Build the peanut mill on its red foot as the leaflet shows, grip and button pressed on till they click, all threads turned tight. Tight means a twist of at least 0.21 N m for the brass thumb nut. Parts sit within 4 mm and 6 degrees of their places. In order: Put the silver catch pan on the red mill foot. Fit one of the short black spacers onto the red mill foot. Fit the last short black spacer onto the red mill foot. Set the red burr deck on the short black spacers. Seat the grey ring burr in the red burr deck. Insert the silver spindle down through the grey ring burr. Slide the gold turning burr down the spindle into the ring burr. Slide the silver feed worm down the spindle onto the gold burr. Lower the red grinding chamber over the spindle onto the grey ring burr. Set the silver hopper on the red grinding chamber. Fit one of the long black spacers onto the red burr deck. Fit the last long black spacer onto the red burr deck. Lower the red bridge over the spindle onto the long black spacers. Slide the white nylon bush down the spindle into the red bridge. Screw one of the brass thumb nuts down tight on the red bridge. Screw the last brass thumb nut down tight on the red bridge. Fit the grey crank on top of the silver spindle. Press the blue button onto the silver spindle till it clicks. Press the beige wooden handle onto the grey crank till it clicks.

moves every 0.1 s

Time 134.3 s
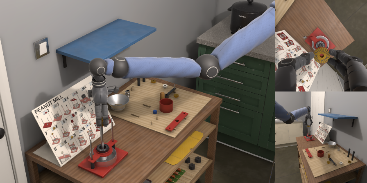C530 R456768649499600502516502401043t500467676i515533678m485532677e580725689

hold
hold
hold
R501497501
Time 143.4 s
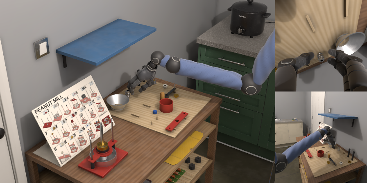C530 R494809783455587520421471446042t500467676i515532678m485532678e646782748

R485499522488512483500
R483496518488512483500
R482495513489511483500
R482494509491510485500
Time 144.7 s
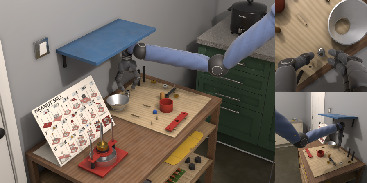C530 R481810795500600500402500479042t500467676i515532678m485532678e606757756

R500498499
hold
R501498499
hold
hold
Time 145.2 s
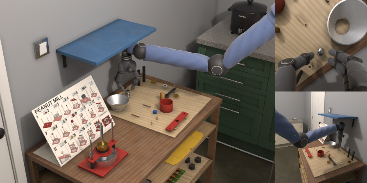C530 R481810795500600500402500479042t500467676i515532678m485532678e605757755

R503505502
R504512504
R503515502
R502513500
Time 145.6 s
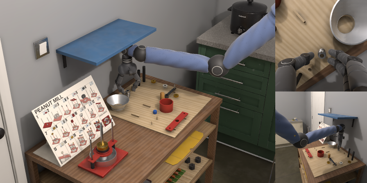C530 R481816796500600500402500478042t500467676i515532678m485532678e606758755

R501506499
hold
hold
R502498500
hold
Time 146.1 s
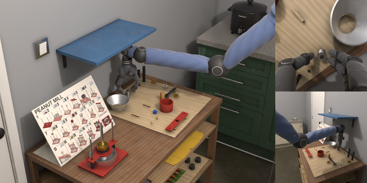C530 R481817796500600500402500479042t500467676i515532678m485532678e606758755

hold
R501499499t500505500i500495500m500494500
hold
Rt500505500i500495500
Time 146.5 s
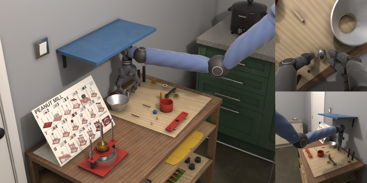C530 R481817796500600500402500479036t500470676i515529678m485528678e606758755

Rt500505500i500495500m500494500
Rt500505500i500495500m500494500
Rt500505500i500495500m500494500
Rt500505500i500495500m500494500
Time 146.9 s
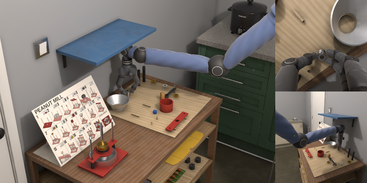C530 R481817796500600500402500479025t500475676i515524678m485523678e606758755

Rt500505500i500495500m500498500
Rt500499500i500495500m500500499
Rt500503499i500498499m500496499
Rt500508497i500495498m500491497
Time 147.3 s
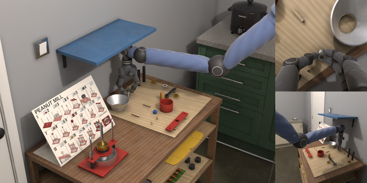C530 R481817796500600500402500479022t500476677i515520679m485521678e606758755

Rt500512496i500494497m500490497
Ri500493498
Rm500491497
hold
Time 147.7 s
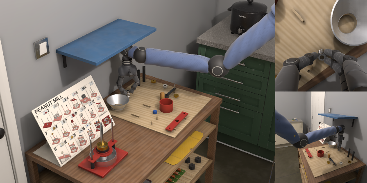C530 R481817796500600500402500479018t500478676i515519678m485520678e606758755

Rt500511496i500494498m500490497
R501494500i500494498
R502487500
R507484495501500502500i500493498
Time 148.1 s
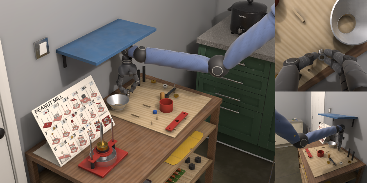C530 R481816796500600500402500479018t500479676i515519678m485520678e606758755

R517488488503499505500t500512495i500493497m500489496
R526491479505498510500t500513495i500492497m500488496
R532491471507498514500t500514495i500491497m500487496
R535490463508498516500
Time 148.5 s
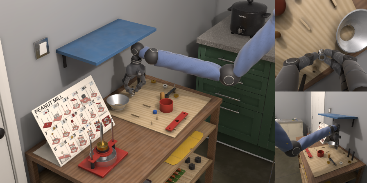C530 R489812790488599505403490476018t500479676i515519678m485520678e625772751

R535488456508497517500
R530486450508496518500m500487495
R524484446507496517500
R516482443505496514500
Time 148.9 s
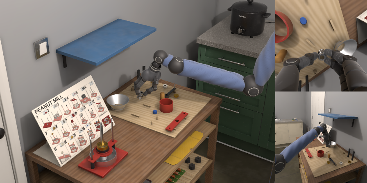C530 R504805767460590516412466468017t500479676i515519678m485520678e654785748

R506479442503496511500
R497477441501496508500
R489475442499496504500
R483473444497495500500
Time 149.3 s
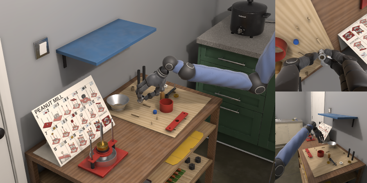C530 R504798745449584516418457463017t500479676i515519678m485520678e657784755

R477472445496495496500
R474472446496496493500
R471472449496496492500
R468472451496496490500e440478460
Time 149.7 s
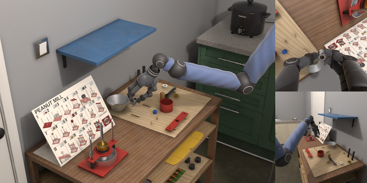C530 R494787721454588510417461460017t500479676i515519678m485520678e637779745

R467472452496496488500e437472458
R466472453496496488500e438467458
R466474454497497488500e441462458
R466475455498497488500
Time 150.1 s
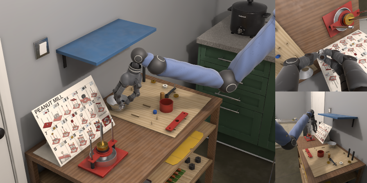C530 R478776697473596503413477456017t500479676i515519678m485520678e610765727

R466475456498497488500e448455454
R467475456498497488500e452452452
R469476457499497490500e456449457
R471478458499497492500
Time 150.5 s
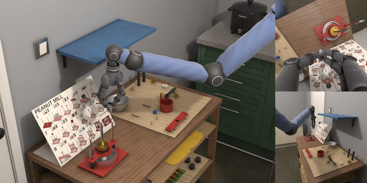C530 R463766678491600501412493453017t500479676i515519678m485520678e589744708

R474480459499498494500
R476482460500498495500
R483488468
R491494478500500500500
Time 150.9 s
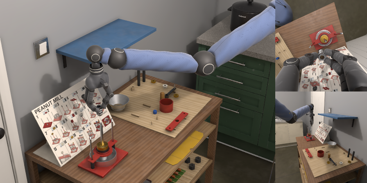C530 R453760661501600501413501450017t500479676i515519678m485520678e576722695

R498499489
hold
R501498501
hold
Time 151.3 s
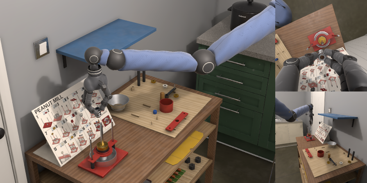C530 R452760658500600500413500450017t500479676i515519678m485520678e575720693

R502498499500499500500
R505500493500497500500
R508502486499494501500
R510502484499493501500
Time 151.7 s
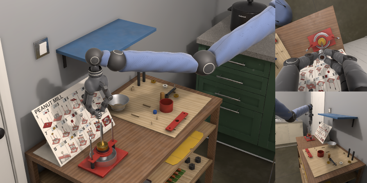C530 R453761655500600500416500446017t500479676i515519678m485520678e577721692

R509502486500494500500
R506500492
R503499497500499500500
hold
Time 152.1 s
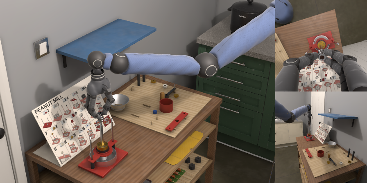C530 R455762652500600500419500442017t500479676i515519678m485520678e578723690

hold
hold
R502498500
R503500500
R503501500
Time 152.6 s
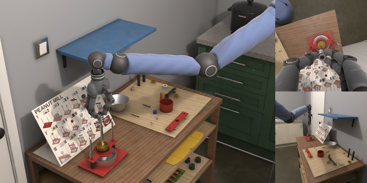C530 R455762652500600500419500441017t500479676i515519678m485520678e578723690

R502501499
R501501499
R502501500
R502501500
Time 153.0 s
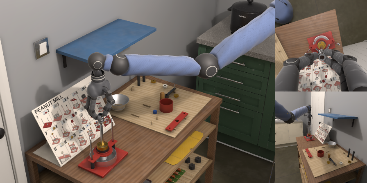C530 R456764652500600500419500441017t500479676i515519678m485520678e579724690

R502501500
R502502499
R502502499
R501502499
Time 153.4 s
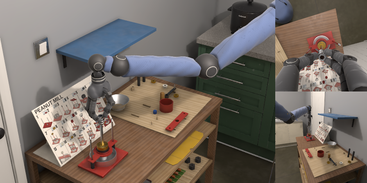C530 R456765652500600500419500441017t500479676i515519678m485520678e579724690

R501502500
R502501500
R502501500
R502501499
